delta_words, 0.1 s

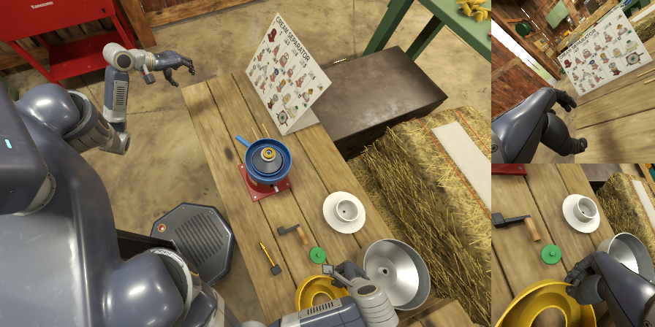R 273 785 -61, -22 93 -30, 56 37 74, 0, tips 15 40 124, 24 54 126, 6 54 125, -10 41 57, -21 40 52. L -245 646 642, 21 96 16, -77 26 -59, 60, tips 15 -9 124, 23 -84 126, 7 -84 125, -10 -40 66, -21 -39 59. Base. Camera 864, -1 92 40, 100 1 0

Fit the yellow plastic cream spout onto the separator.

R left 14 up 24 away 34 ccw 2t502515495i498492497m500494497r499501499l500500500 L right 0 tipaway 0 open 1t500500500i500500500m500500500r500500500l500500499 B500500500
